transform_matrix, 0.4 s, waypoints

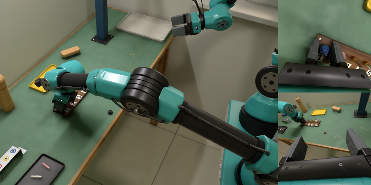R 459 -291 260, 93 24 -28, 22 -97 -11, 94. L 822 84 32, 34 3 -94, 9 -100 -1, 28. Camera 328 805 931, 17 -70 -70, -96 -28 6
right matrix: 0.297 0.217 0.930 0.459 -0.045 -0.969 0.241 -0.291 0.954 -0.114 -0.278 0.260; gripper: 0.094
left matrix: 0.938 0.089 0.335 0.822 0.082 -0.996 0.035 0.084 0.337 -0.005 -0.942 0.032; gripper: 0.028

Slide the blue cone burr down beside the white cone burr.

left matrix: 0.938 0.089 0.335 0.822 0.082 -0.996 0.035 0.084 0.337 -0.005 -0.942 0.034; gripper: 0.011
